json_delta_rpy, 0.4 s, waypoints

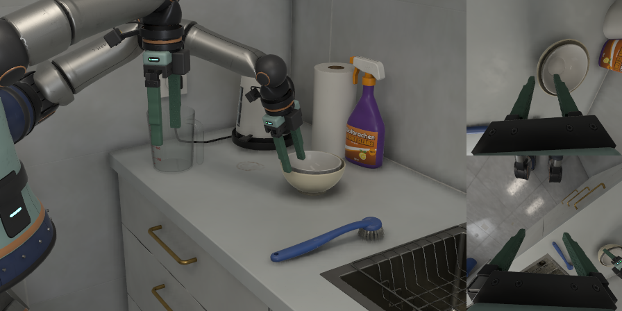R 405 71 1072, 0 0 -100, 0 100 0, 80. L 568 425 891, 19 27 -94, 46 82 33, 39. Camera 769 -901 1425, -23 90 -36, 97 24 -1

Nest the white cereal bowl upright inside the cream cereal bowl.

{"right": {"position": {"x": -0.2, "y": -0.1, "z": 0.2}}, "left": {"position": {"x": -8.5, "y": -11.9, "z": 66.8}}}
